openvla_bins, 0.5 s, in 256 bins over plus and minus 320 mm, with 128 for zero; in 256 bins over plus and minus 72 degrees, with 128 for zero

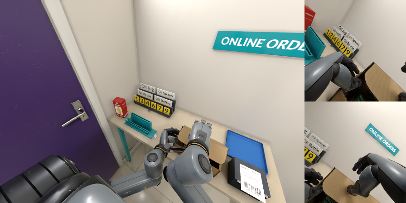R 200 143 465, 31 36 88, 44 -88 20, 45, tips 17 16 124, 26 77 124, 6 77 125, -15 78 121. L 145 184 567, 90 1 44, 36 56 -75, 14, tips 17 -30 124, 25 -60 124, 6 -60 125, -14 -59 120. Base. Camera 611, 0 -80 -60

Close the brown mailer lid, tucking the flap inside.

128 128 128 128 128 128 121 128 128 128 128 128 128 128 128 128 128 128 128 119 132 121 129 128 129 193 128 139 128 129 117 128 128 118 128 127 116 128 128 128 128
